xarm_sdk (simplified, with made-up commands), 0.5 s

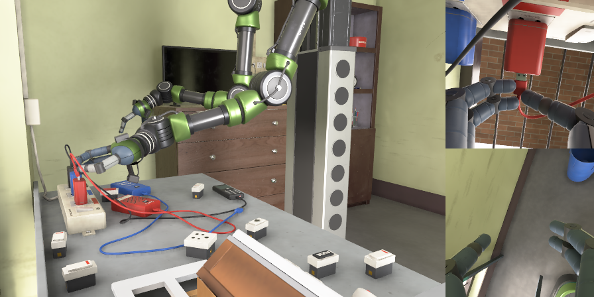R 504 -485 836, 43 -27 -86, -84 -47 -28, 78, tips 0 -48 145, 12 47 147, -12 47 147. L 756 235 835, 96 5 -27, -6 100 -5, 3, tips 0 10 128, 12 -13 131, -12 -7 131. Base. Camera 782 1071 1003, -42 -90 -16, -91 42 0
right.set_servo_cartesian([504.4, -484.8, 835.6, -162.3, -25.4, -68.4])
right.set_gripper_position(524)
right.move_thumb(0.0, -47.9, 145.4)
right.move_index(11.5, 47.2, 146.6)
right.move_middle(-11.5, 46.6, 146.5)
left.set_servo_cartesian([756.0, 235.5, 835.3, -170.4, 74.2, -167.1])
left.set_gripper_position(24)
left.move_thumb(0.0, 10.3, 128.0)
left.move_index(11.5, -13.1, 131.1)
left.move_middle(-11.5, -7.5, 130.6)
base.move(0.0, 0.0, 0.0)

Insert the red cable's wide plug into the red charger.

right.set_servo_cartesian([504.5, -484.5, 835.6, -162.3, -25.4, -68.4])
right.set_gripper_position(523)
right.move_thumb(0.0, -48.1, 145.5)
right.move_middle(-11.5, 47.4, 146.5)
left.set_servo_cartesian([752.9, 234.3, 832.1, -188.9, 82.9, -185.2])
left.set_gripper_position(2)
left.move_thumb(0.0, -14.4, 105.0)
left.move_index(11.5, 10.8, 114.5)
left.move_middle(-11.5, 13.8, 114.5)
base.move(0.0, 0.2, 0.0)
